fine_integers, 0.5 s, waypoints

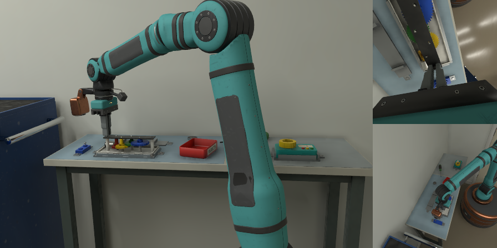R 482 517 80, 0 0 -100, -98 19 0, 7. Camera -713 104 379, 97 10 -22, 10 -99 -2
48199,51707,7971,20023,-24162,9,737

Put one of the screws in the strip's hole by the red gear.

48169,51717,7920,5423,-30962,-94,35
